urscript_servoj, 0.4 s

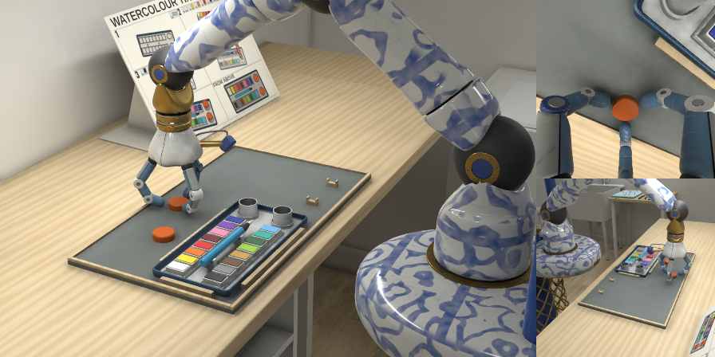R joints 2 44 1 85 -2 52 -91, 594 -11 11, 0 -1 -100, -1 100 -1, 47, tips 0 -31 133, 27 16 132, -27 16 133. Torso joints 527. Base. Camera -178 1164 716, 41 -81 -42, -89 -45 0
servoj([0.0339, 0.7631, 0.0234, 1.4781, -0.0284, 0.9040, -1.5802])
rq_move(171)
set_thumb([0.000, -0.031, 0.133])
set_index([0.027, 0.016, 0.132])
set_middle([-0.027, 0.016, 0.133])
set_torso([0.527])
set_base([0.000, 0.000, 0.0000])

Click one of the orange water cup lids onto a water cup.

servoj([0.0337, 0.7618, 0.0232, 1.4797, -0.0284, 0.9033, -1.5799])
rq_move(191)
set_thumb([0.000, -0.029, 0.132])
set_index([0.024, 0.014, 0.131])
set_middle([-0.024, 0.014, 0.132])
